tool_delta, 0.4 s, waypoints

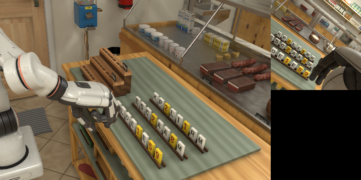R -78 538 701, 21 97 11, 86 -24 45, 24, tips 21 44 177, 34 89 178, 9 89 178, -14 57 94, -30 56 85. Base. Camera 784, 3 51 86, 100 -6 0

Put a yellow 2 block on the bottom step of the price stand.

R565608567500500500501t500500500i500500500m500500500r500500500l500500500 B500500500
